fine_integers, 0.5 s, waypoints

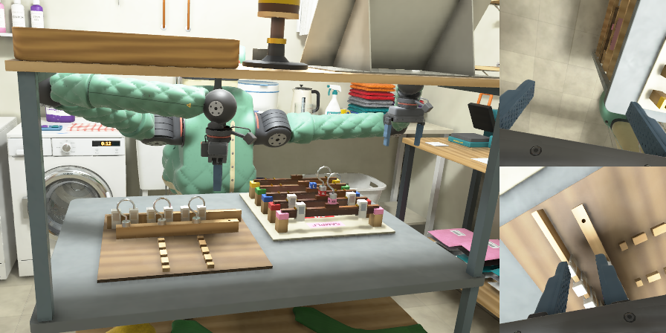R 711 -117 139, 0 1 -100, 97 -24 0, 32. L 516 565 208, 0 0 -100, 0 -100 0, 110. Base. Camera 1830 -345 500, -93 26 -26, 26 97 5
71095,-11692,13907,-24711,-19296,-70,3167,51561,56464,20799,31414,3,-24,11000,0,0,0

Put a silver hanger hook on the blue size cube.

72908,-17513,10622,-22256,-22124,10,3167,51584,56465,20797,31415,2,-34,11000,0,3,-1
